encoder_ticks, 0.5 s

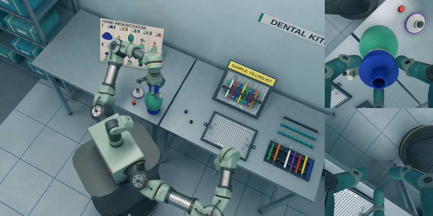R joints 117 63 -98 107 -119 127 49, 428 -359 170, 0 0 -100, -66 75 0, 35, tips 0 -26 146, 22 13 146, -22 13 147. L joints 120 44 -79 114 -110 139 135, 365 203 269, 0 0 -100, -35 94 0, 56, tips 0 36 147, 32 -18 147, -31 -18 147. Torso joints 284. Base. Camera -99 -529 1673, 27 38 -89, 85 -53 4
3380,2768,937,3271,696,3495,2602,35,0,-26,146,22,13,146,-22,13,147,3408,2550,1152,3350,801,3633,3582,56,0,36,147,32,-18,147,-31,-18,147,284,0,0,2048

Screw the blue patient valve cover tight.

3379,2768,937,3269,696,3494,2602,36,0,-25,147,23,13,147,-22,13,147,3408,2555,1136,3361,816,3603,3423,37,0,2,130,-8,4,123,9,5,122,284,0,0,2048
